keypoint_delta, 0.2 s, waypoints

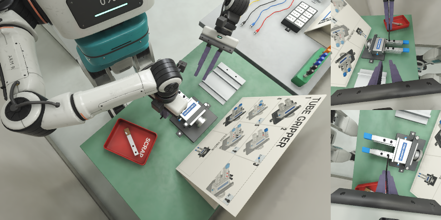R 14 613 210, 1 100 -1, 76 -2 -65, 4. L 157 610 373, -33 74 -58, -87 0 50, 24. Base. Camera 703, 2 94 34, 100 -3 0

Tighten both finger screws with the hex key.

R493500508504500503493500504 L500499500500500500500500500 B499500500
